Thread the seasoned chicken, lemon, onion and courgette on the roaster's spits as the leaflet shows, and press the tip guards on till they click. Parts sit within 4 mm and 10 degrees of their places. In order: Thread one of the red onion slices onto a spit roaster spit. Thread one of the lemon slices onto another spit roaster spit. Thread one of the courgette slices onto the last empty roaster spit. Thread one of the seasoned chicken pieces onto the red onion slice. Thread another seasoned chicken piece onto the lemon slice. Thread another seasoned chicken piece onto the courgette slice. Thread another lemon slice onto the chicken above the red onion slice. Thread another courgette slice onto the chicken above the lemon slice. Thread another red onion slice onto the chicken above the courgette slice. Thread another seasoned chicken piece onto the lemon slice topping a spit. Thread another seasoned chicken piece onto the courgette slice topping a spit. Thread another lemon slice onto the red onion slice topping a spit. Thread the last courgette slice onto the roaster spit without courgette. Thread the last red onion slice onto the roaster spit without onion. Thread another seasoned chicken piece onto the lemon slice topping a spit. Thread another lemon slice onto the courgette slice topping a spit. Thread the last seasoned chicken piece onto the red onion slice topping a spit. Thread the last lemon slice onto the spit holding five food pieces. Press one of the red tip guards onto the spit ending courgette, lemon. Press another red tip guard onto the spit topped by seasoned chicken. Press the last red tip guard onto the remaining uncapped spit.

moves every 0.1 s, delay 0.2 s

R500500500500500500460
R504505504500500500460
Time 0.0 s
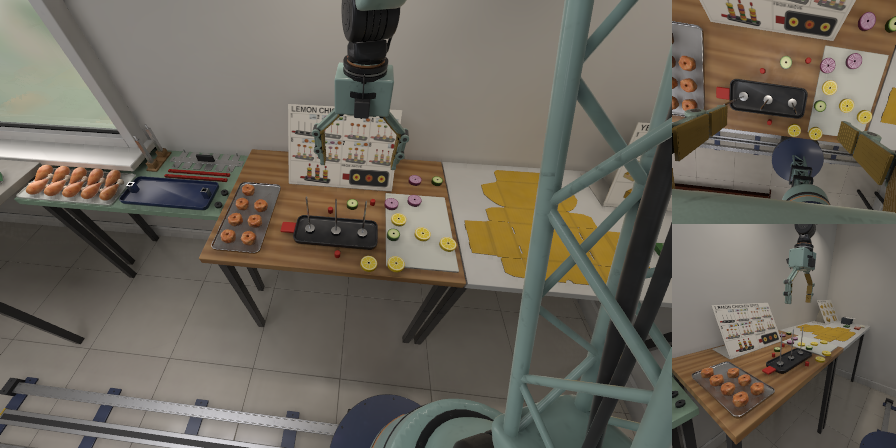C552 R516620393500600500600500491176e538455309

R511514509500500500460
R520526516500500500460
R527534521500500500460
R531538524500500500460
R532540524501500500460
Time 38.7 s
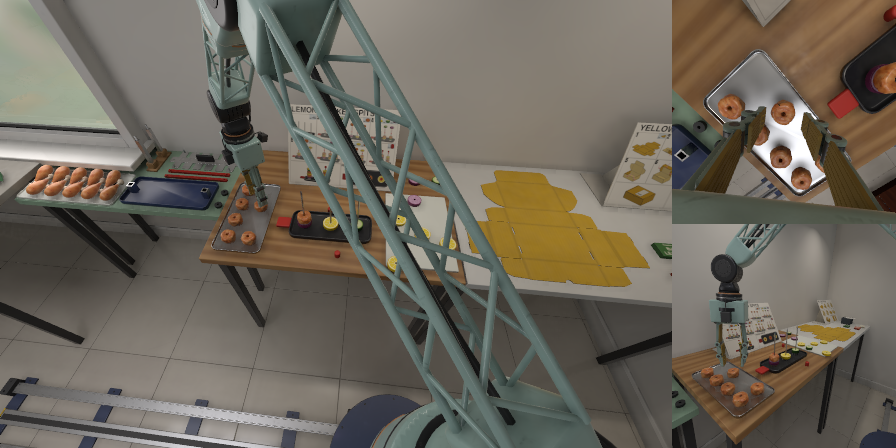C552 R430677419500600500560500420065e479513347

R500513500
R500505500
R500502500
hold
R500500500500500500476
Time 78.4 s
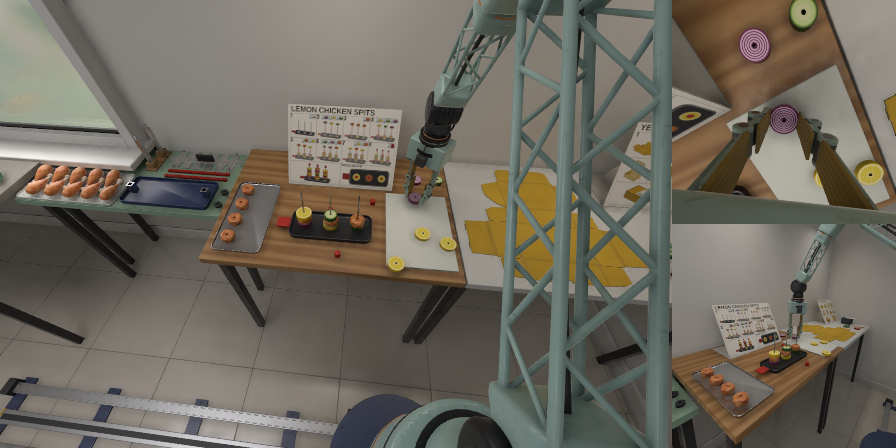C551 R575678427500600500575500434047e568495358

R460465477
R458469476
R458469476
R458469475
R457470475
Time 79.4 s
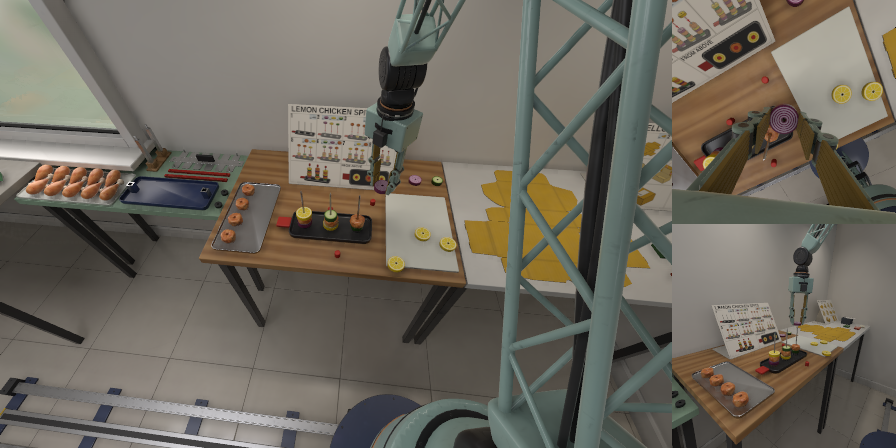C552 R534644403501600502575500434047e542466327

R475496486
R486504492
R493507496
R498506499
R500504500
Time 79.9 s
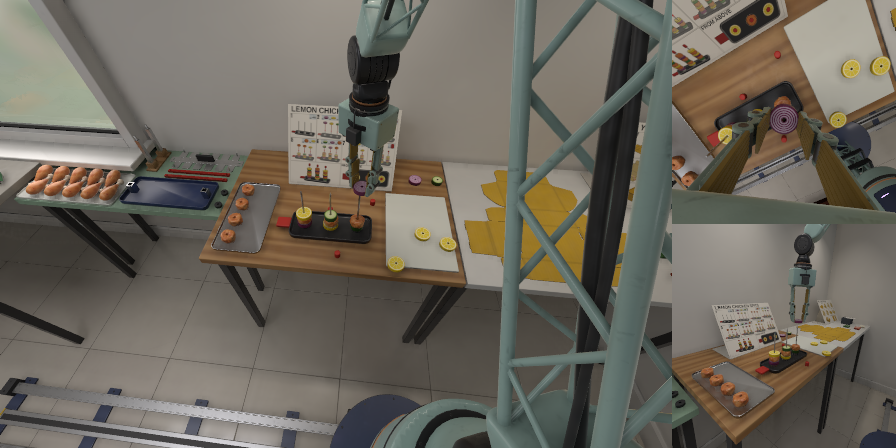C552 R520639395501600501575500434047e536463321

R500502500
R500501500500500501500
hold
hold
R500504501
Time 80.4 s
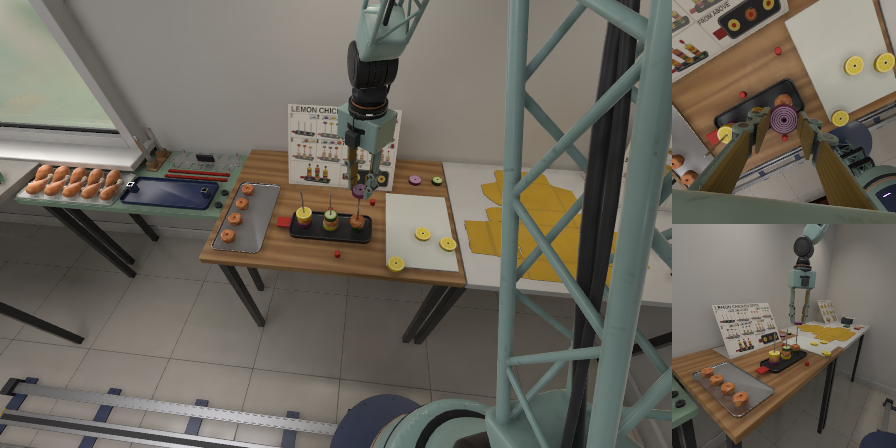C552 R520641394500600500575500434047e536464323

R500508501
R500511500
R500511499
R500515500
R500521501
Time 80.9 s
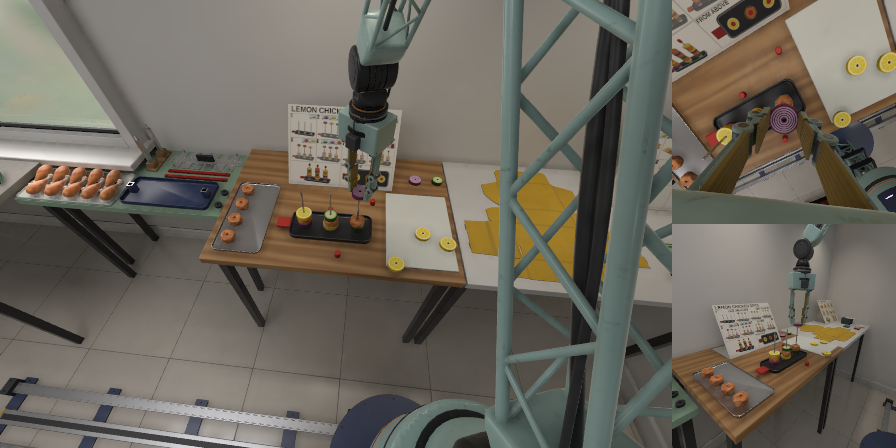C552 R520644395500600500575500434047e536466325

R500534500
R500544500
R500546500
R500539499
R500527499
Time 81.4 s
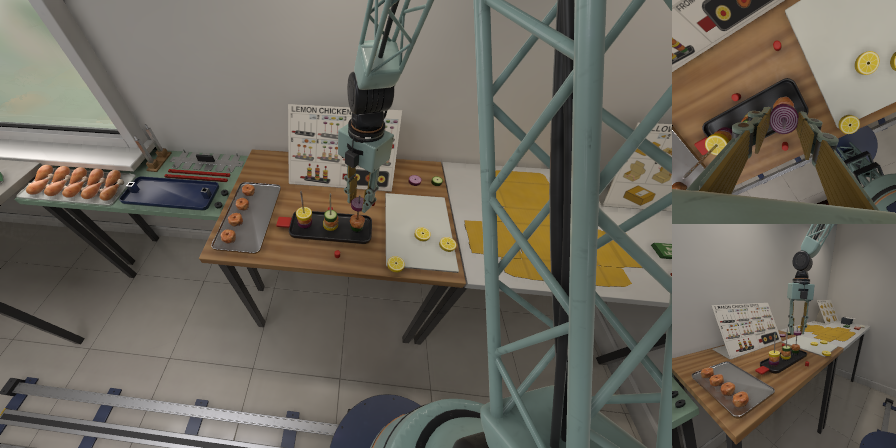C552 R520659395500600499575500434047e534473335

R500517500501500500521
R500507500
hold
hold
hold
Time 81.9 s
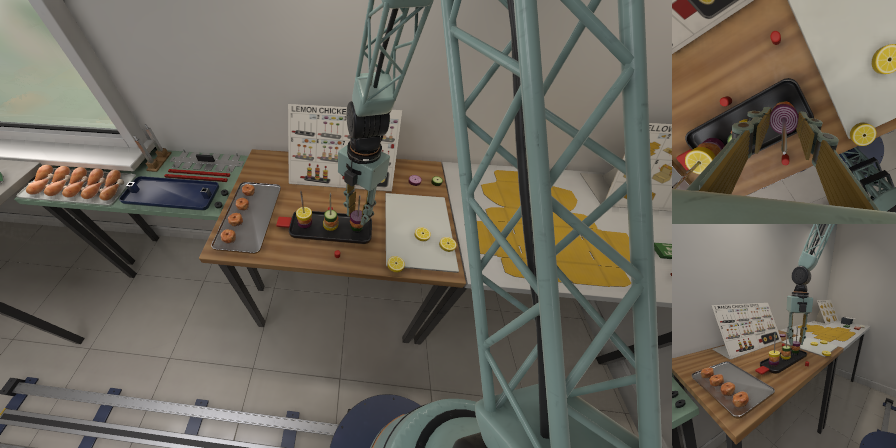C552 R520672394500600500575500434051e532482343

hold
hold
hold
R500488500
R500474500
R500458500
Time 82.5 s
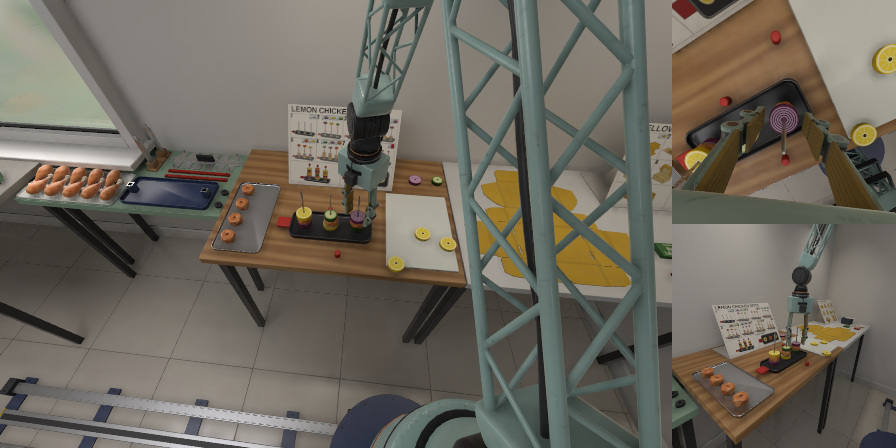C552 R520670394500600500575500434068e532480342

R500450501500500500497
R496446501
R490447501
R476457503
R463467503
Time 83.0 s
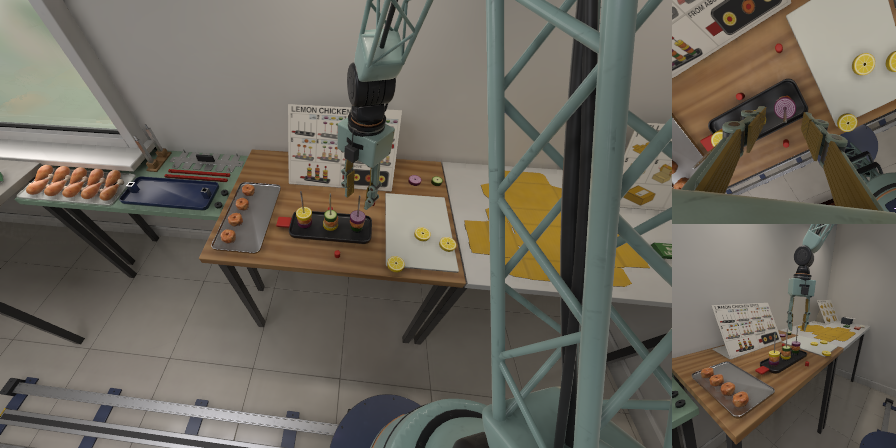C551 R519648395499600502575501434065e535469329

R451480504
R446490505
R444499505499500500500
R444505505
R444509504
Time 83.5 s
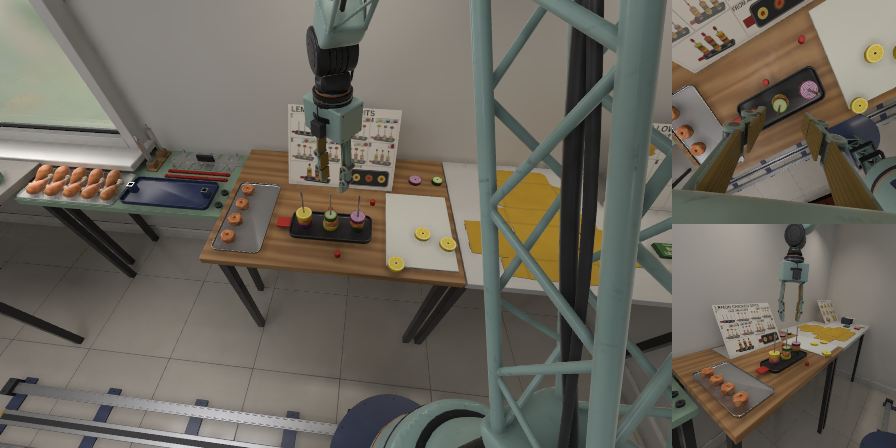C552 R494635396501600500575500434065e523465320

R444511505
R445512504
R445514505
R446516504
R446517504
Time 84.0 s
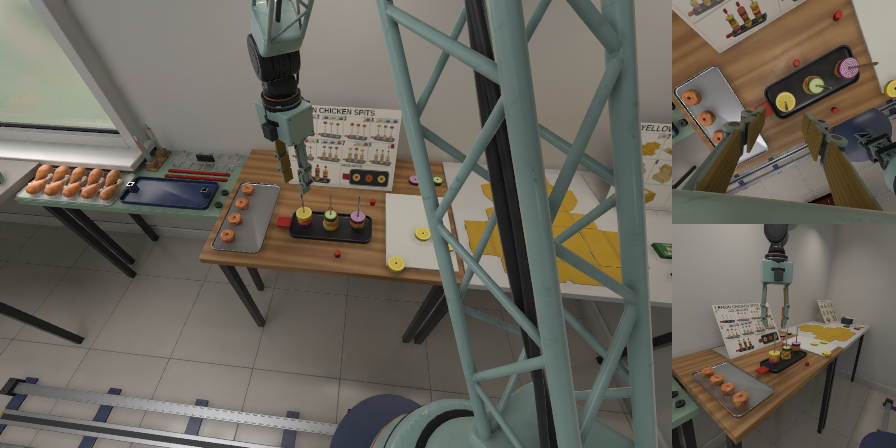C552 R466640398502600500575498434065e506474325

R446518504
R446519505
R447521505
R448522504
R450525504
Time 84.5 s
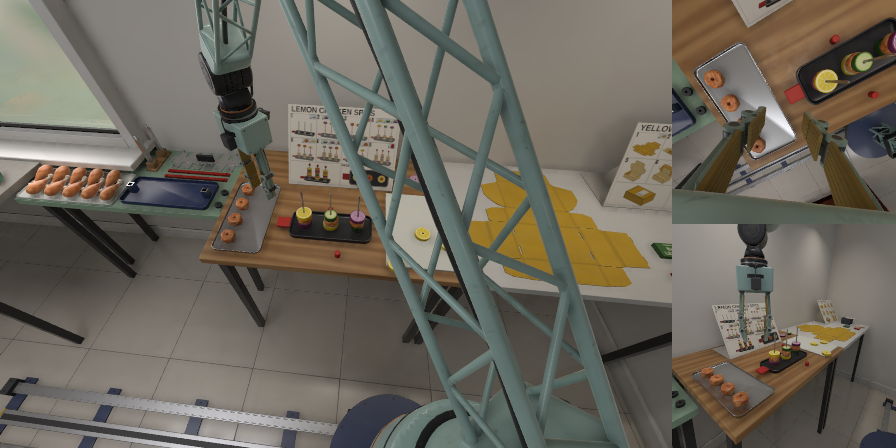C552 R441648400502600499575498434065e492484328

R451529504
R455533504
R461535503
R474533502
R485527501
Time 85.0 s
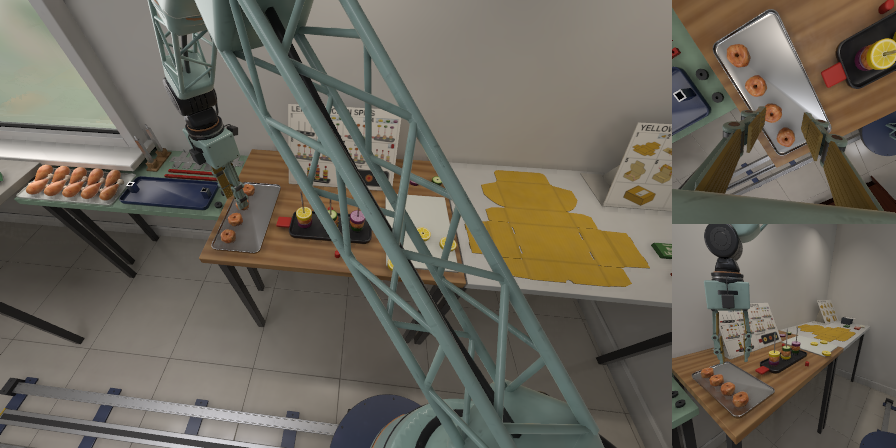C552 R415664402502600499575498434065e472503334

R494518501
R497511500
R499506500
hold
hold
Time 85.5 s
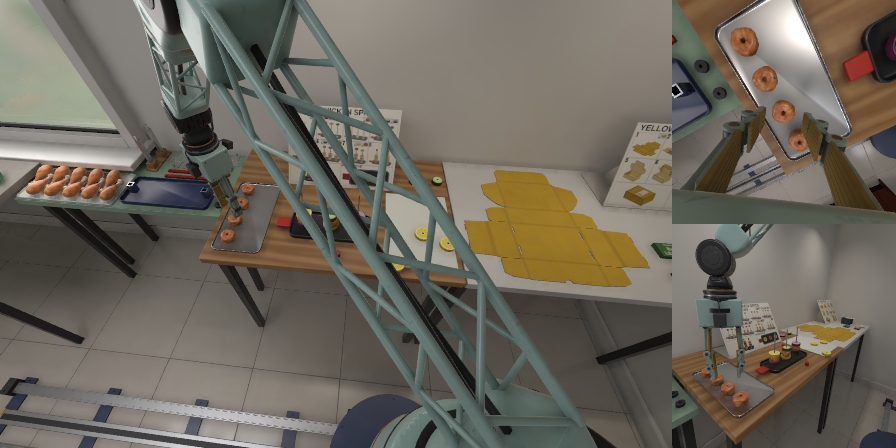C552 R411673402501600500575499434065e468509336

hold
R500510500
R500520499
R500527500
R500524500
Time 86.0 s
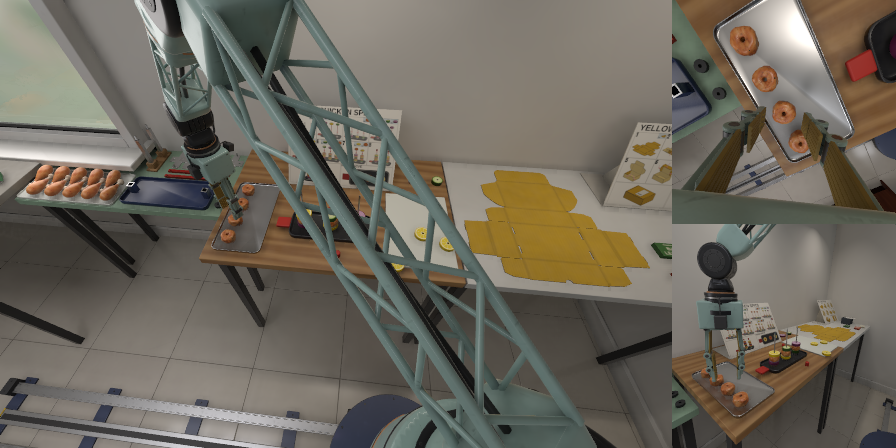C551 R411675402500600500575500434065e467510336

R500518500
R499513500
R500505500
R500502500
hold
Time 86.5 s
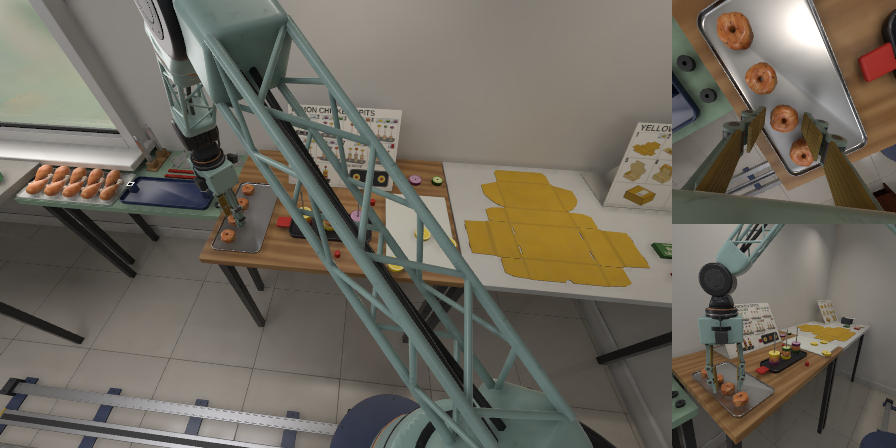C552 R411685402500600500575500434065e465517339

R500500499500500500475
hold
R500500500
hold
hold
